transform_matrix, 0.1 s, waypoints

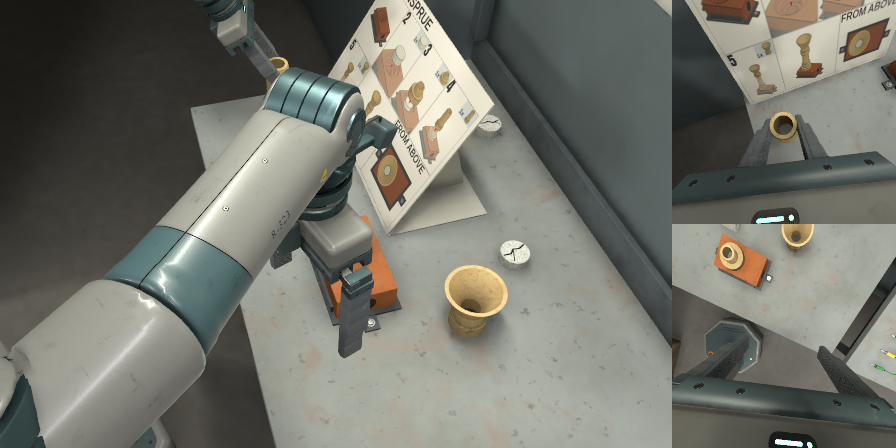R 428 -464 307, 0 0 -100, 0 -100 0, 128. L 723 112 114, 43 -25 -87, -50 -87 0, 42. Camera 194 -828 942, 38 53 -76, 83 -56 2
right matrix: 1.000 0.001 -0.001 0.428 0.001 -1.000 0.001 -0.464 -0.001 -0.001 -1.000 0.307; gripper: 0.128
left matrix: 0.751 -0.500 0.431 0.723 -0.432 -0.866 -0.251 0.112 0.499 0.002 -0.867 0.114; gripper: 0.042

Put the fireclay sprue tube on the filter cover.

right matrix: 1.000 0.001 0.000 0.428 0.001 -1.000 0.001 -0.465 0.000 -0.001 -1.000 0.306
left matrix: 0.747 -0.504 0.434 0.708 -0.437 -0.863 -0.252 0.058 0.501 -0.002 -0.865 0.143; gripper: 0.032
